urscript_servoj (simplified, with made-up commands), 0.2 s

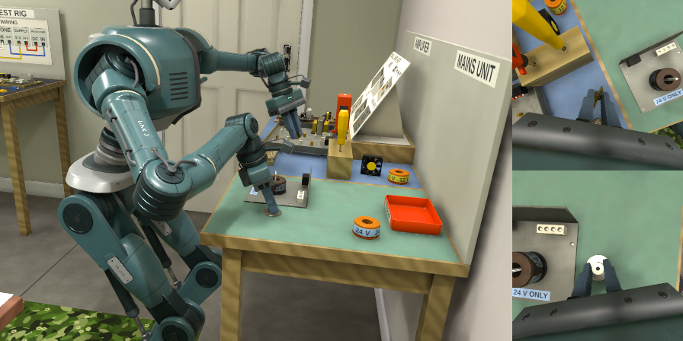R joints 50 46 -70 132 -138 89 60, 383 -125 818, 38 11 -92, 29 -96 0, 21. L joints 80 54 -78 133 -113 88 39, 406 168 923, 39 -6 -92, -58 -79 -19, 14. Torso joints 335. Base. Camera 496 -1103 1267, -15 93 -34, 98 17 5
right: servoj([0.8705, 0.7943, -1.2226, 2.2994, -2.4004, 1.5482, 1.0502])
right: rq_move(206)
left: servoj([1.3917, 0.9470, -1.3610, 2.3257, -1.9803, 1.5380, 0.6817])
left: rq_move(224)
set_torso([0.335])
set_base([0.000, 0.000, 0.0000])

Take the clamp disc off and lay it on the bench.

right: servoj([0.8701, 0.7940, -1.2232, 2.2993, -2.4014, 1.5483, 1.0505])
right: rq_move(172)
left: servoj([1.3919, 0.9469, -1.3605, 2.3256, -1.9795, 1.5384, 0.6816])
left: rq_move(235)
